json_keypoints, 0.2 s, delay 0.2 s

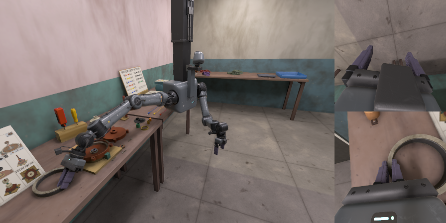R 199 -1060 822, 22 -67 -71, -95 -31 0, 15. L 458 -75 604, 0 0 -100, 0 -100 0, 94. Base. Camera 904 -1086 1374, -66 65 -38, 71 70 -3
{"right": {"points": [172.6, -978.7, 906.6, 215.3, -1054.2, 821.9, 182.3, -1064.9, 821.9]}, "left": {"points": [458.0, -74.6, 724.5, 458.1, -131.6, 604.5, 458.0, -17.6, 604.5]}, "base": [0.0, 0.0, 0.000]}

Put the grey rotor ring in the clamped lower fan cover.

{"right": {"points": [172.8, -979.3, 925.6, 208.4, -1057.1, 840.9, 189.4, -1063.2, 840.9]}, "base": [0.0, 0.1, 0.000]}
